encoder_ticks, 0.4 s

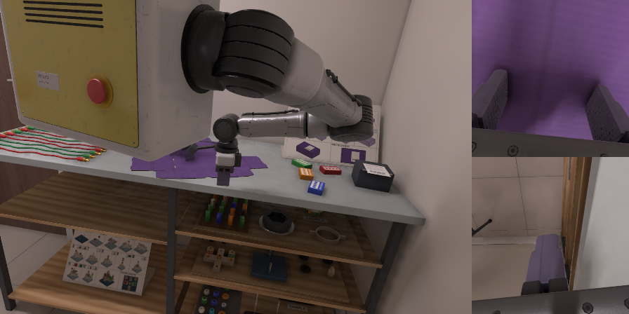R joints 71 28 -106 123 62 -79 -17, 337 -67 46, 0 0 -100, 90 44 0, 0. L joints 76 43 -109 96 71 -44 12, 538 195 20, 22 -25 -94, -76 -65 0, 86. Torso joints 488. Base. Camera -369 -392 415, 87 36 -34, 41 -90 10
2856,2366,838,3442,2748,1149,1860,0,2913,2535,810,3140,2857,1545,2184,86,488,0,0,2048

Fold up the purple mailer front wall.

2857,2369,837,3447,2749,1147,1861,0,2896,2503,808,3155,2831,1548,2183,86,488,0,0,2048
